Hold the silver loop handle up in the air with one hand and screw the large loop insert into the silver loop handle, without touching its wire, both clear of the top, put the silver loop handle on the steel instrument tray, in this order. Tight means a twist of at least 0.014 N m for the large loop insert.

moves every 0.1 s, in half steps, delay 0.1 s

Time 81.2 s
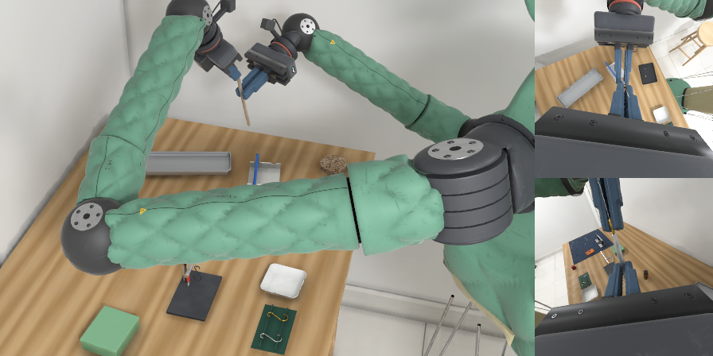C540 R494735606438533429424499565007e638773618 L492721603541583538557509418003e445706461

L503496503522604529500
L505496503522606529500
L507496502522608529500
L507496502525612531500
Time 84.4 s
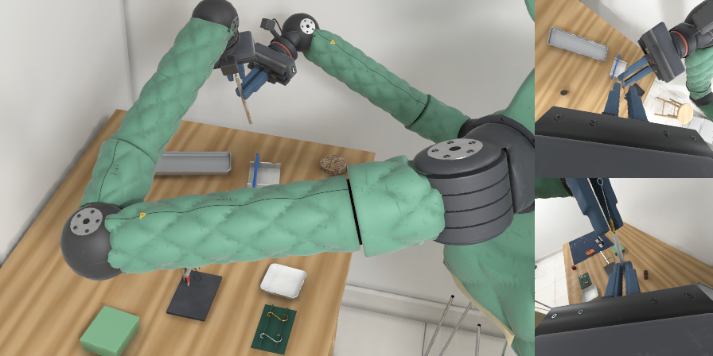C540 R494735606438533428424499565007e638773618 L493720602516586549596476511014e446707459

L505496503481404474500
L505496503478402473500
L505496503478398473500
L505494503476394473500e511504572
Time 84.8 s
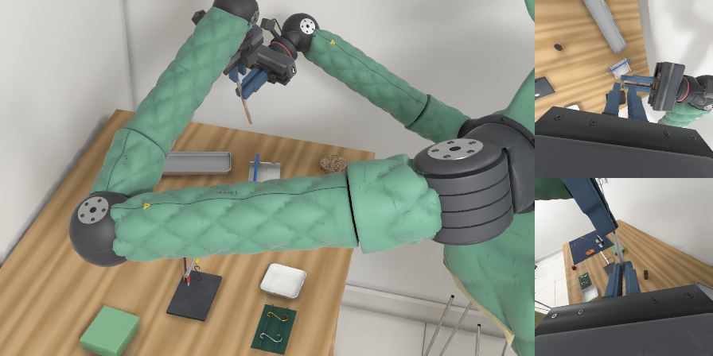C540 R494735606438533428424499565007e638774618 L493720603501590543567467566014e447709468

L503496503478396473500
L503496503481408476500
L502498499484426479500e513510546
L502494499491454488500
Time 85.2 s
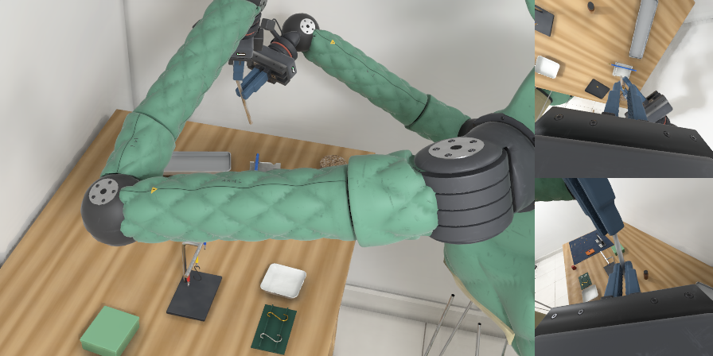C540 R494735606438533428424499565007e638773618 L493720603494596526500474597014e449710481

L504496499495482497500
hold
L504496499500500500500
L504496499500502500496
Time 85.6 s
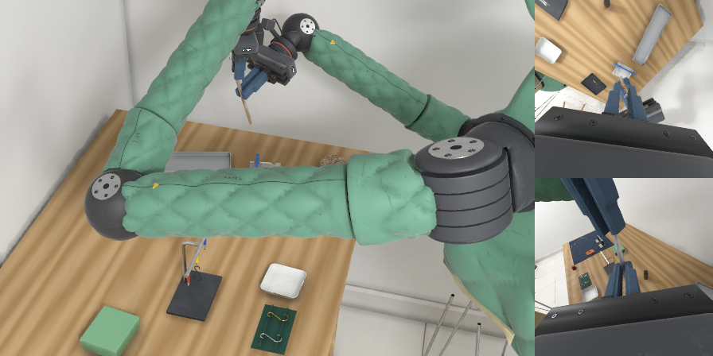C540 R494735606438533428424499565007e638773618 L493720603494598520478479595014e450710484

hold
L504498499500502500496
L503498497505520505497
L503498497511544511497
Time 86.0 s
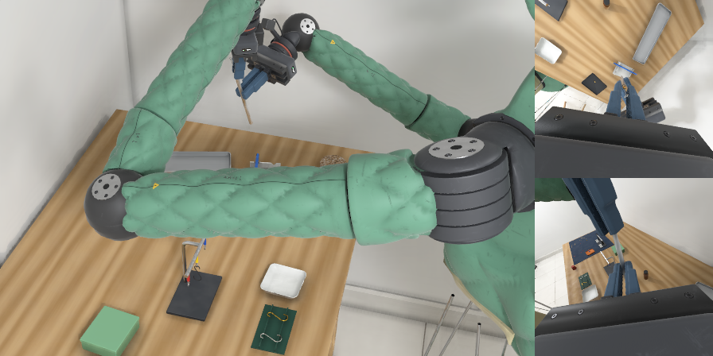C540 R494735606438533428424499565007e638773618 L493720603495598520480479596010e450710484

L503496495516572521500
L505496495519594526497e489494451
L503498495522602527500
L503498497522604527500
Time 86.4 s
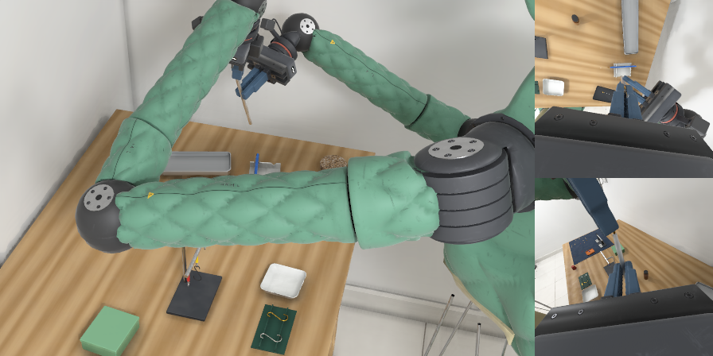C540 R494735606438533428424499565007e638773618 L493720602496594535536469588003e448709476

L501498498522604529500e493498444
L501498498522600527500e492484448
L501498498519594526505
L501498498519592524500
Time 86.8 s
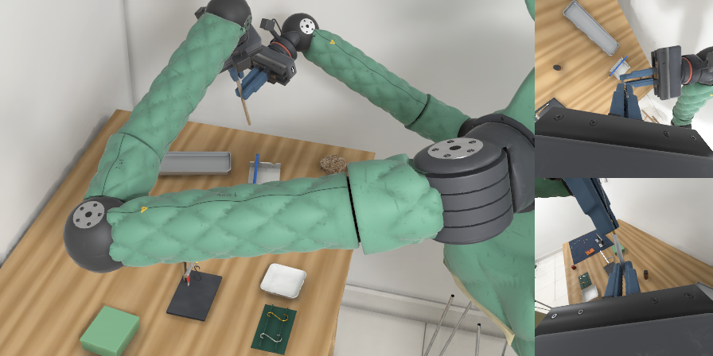C540 R494735606438533429424499565007e638773618 L493720602509587548589471535003e446707463

L501498498519592524500
L499498498519590524500
L499498498519594526500e501506504
L502498499519594526500
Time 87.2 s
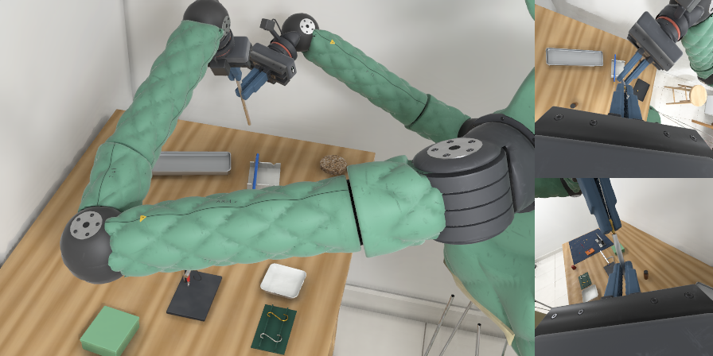C540 R494735606438533429424499565007e638773618 L492721602527583549594488469003e446707458

L502496499519592526500
L502498501519594526500
L501498502519594526500e501494541
L502496501519596526500
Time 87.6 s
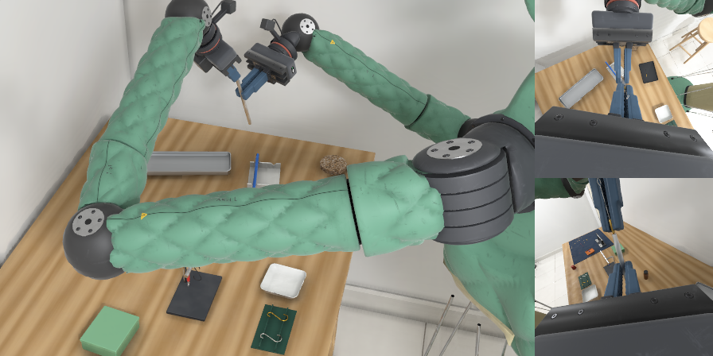C540 R494735606438533429424499565007e638773618 L492721602539583539561508421003e446708461

L502496501522602527500e504492559
L502496501522604529500
L503496503522606529500
L505496503522606529500
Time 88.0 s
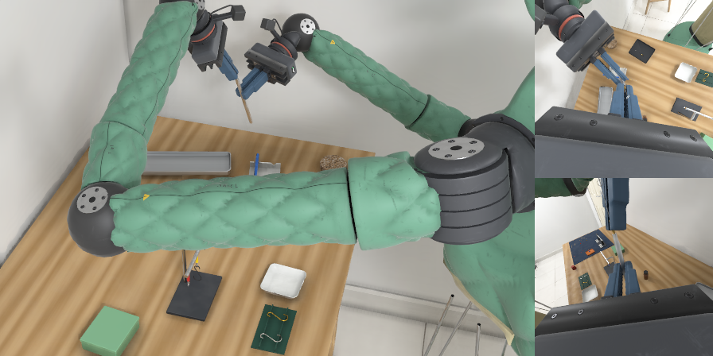C540 R494735606438533428424499565007e638773618 L491721603545587519483529406003e446706471

L507496502522606529500e510490566
L507496502519594526500
L506494500516580522500
L504496501512556515511
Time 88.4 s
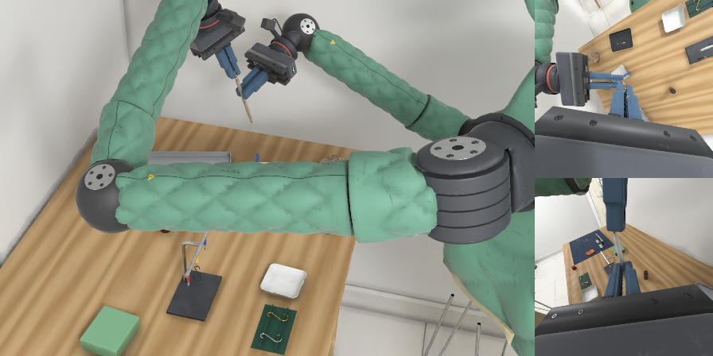C540 R495735606438532428424499565007e638773617 L491721603536593504426532441003e448704482

L504496499506526507500
hold
L504496501500500500500
hold
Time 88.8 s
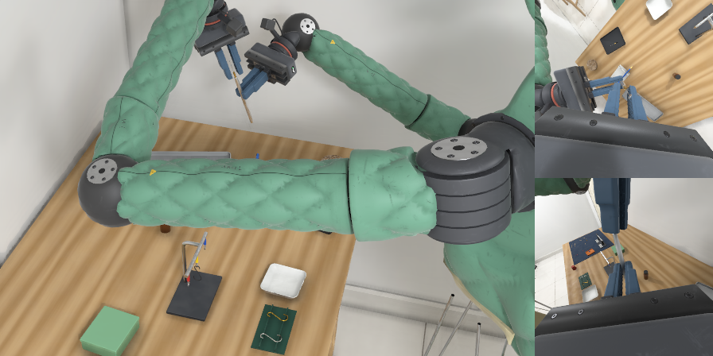C540 R494735606438533428424499565007e638773618 L491720603531595501412529463014e448703484

hold
hold
hold
hold
L501498498496474493500e499502498
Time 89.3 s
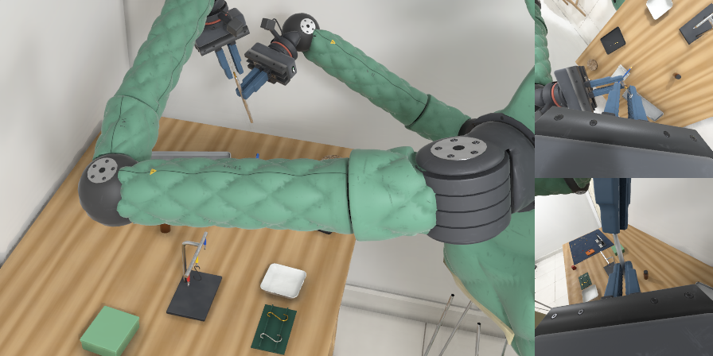C540 R495735606438533428424499565007e638773618 L492720604531595501412529463014e448703485

L501498498490446486500
L499498496482420480500
R504496499 L501498496479404475500
L501498496478396471500e497518457
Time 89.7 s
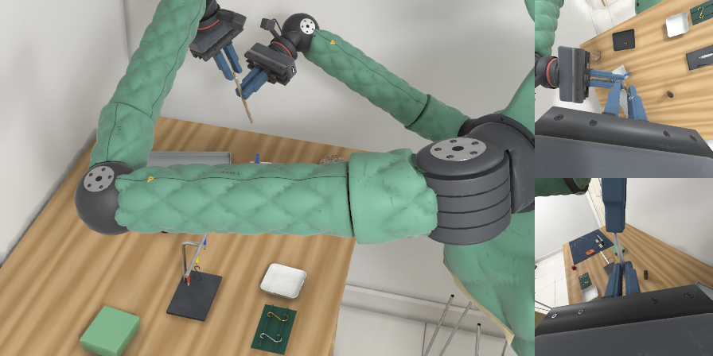C540 R494735606438533428424499565007e638774618 L491721603539592507438532428014e447704481

L503498495478392471500
L503498495478392471500
L503498497478396473500
L503496497478398473500e497502457
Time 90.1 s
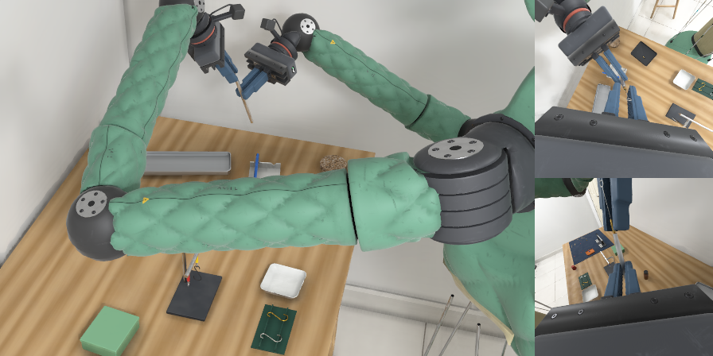C540 R495735606438533428424499565007e638773618 L491721602545585526513523404014e446706469

L505498496478400473500
L505498496480404472500
L506496498481404474500
L506496498481406474500e499494488
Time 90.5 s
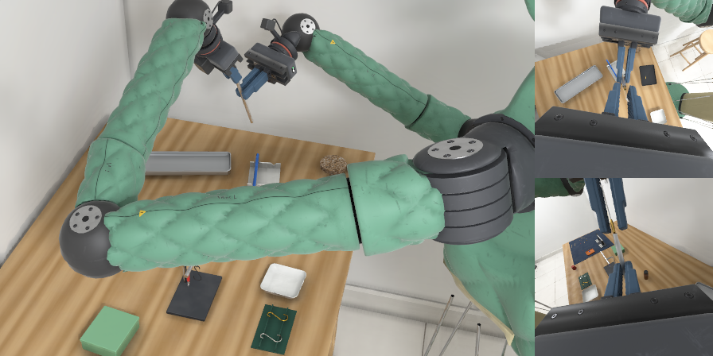C540 R495735606438533428424499565007e638773618 L491721602536583543575501434014e445706459

L506496498481408474500
L506496498481410476500
L508496498479408477500
L508496500479408475500e504514536
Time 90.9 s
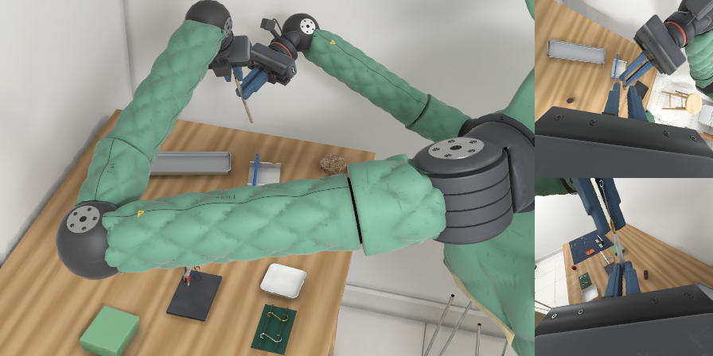C540 R494735606438533428424499565007e638773618 L492721602519584550598480496014e445704457

L507496502479406475500
L507496502481404474500
L506496500481402474500
L506496500478400473500
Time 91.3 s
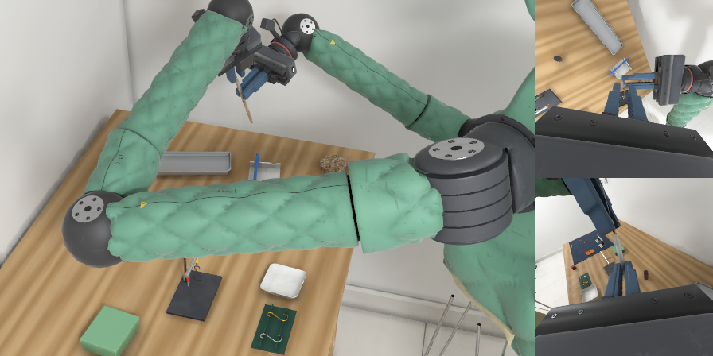C540 R494735606438533428424499565007e638773618 L492721602503590544572468561014e445705464

L505494503478398473500e508502568
L505494503476394473500
L503496503479404475500
L505496503482420478496
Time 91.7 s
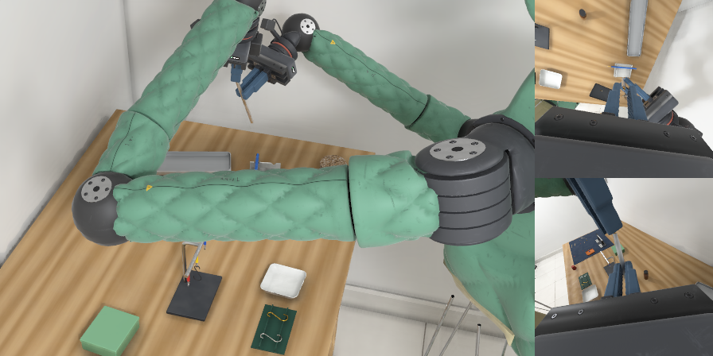C540 R494735606438533428424499565007e638774618 L492720602494595530515471595014e447705476

L502498499488448487500
L503498497495476495497
L503496497500494500497
L504496499500500500497
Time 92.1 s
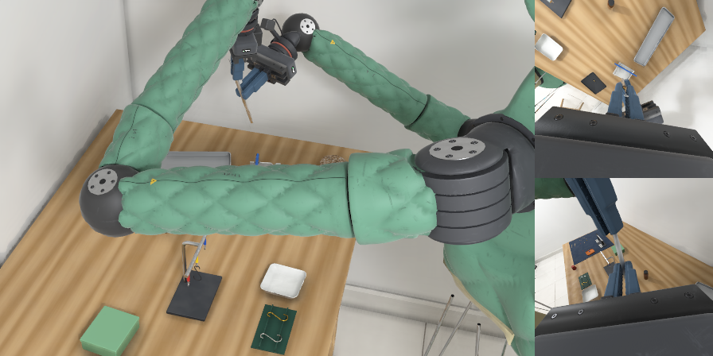C540 R494735606438533428424499565007e638774618 L492721603495598519474481594007e448707483

L504496501
hold
L504496501504516505500e499498498
L504496499509542512500
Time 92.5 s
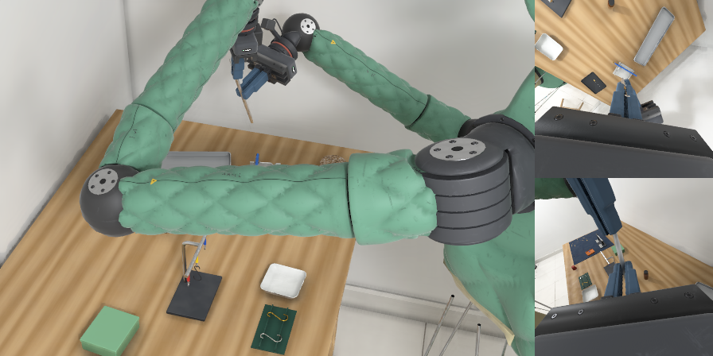C540 R495735606438533428424499565007e638774618 L493720603495598519473481594003e448707483

L503496495515570519500
L503498495519590524500e492500455
L503498495522602527500
L503498497522604529500
